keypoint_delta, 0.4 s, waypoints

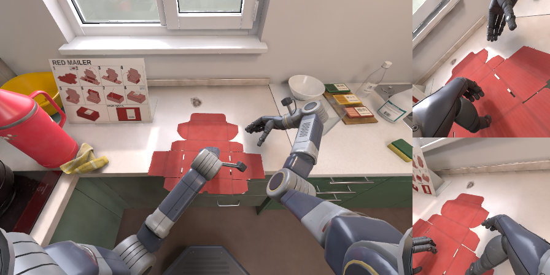R 200 587 465, -67 65 -37, -20 32 92, 96, tips 15 -13 123, 21 105 124, 4 107 125, -12 107 122, -28 105 102. L 28 636 345, 0 100 -2, -12 -2 -99, 44, tips 15 -17 124, 21 -76 126, 4 -76 125, -12 -78 122, -28 -80 109. Base. Head 0 52. Camera 1467, 0 79 61, 100 0 0

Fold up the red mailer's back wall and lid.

R527517503467451503463456501t500501500i500500500m500499500l500500500 L501519495499502505500497514t500500500i500500500m500500500r500500500 B500500500
